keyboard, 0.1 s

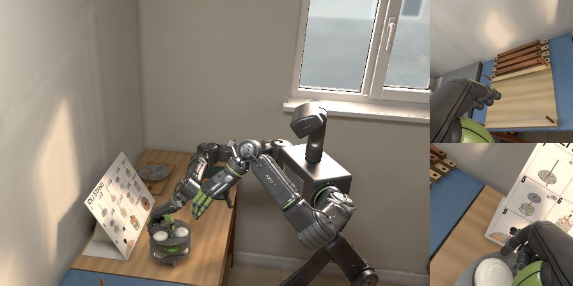R -179 1057 1302, -3 98 -17, -98 0 17, 43, tips 15 7 124, 15 86 125, 6 44 74, -10 41 64, -21 39 59. L 17 772 1078, 0 100 0, 94 0 33, 96, tips 15 12 123, 21 -106 124, 4 -106 125, -13 -107 122, -28 -104 102. Base. Camera 1194, 1 45 89, 100 -3 0

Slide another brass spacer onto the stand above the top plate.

R> d1 r10 x2 thumb 0 3 0 index 0 -3 0
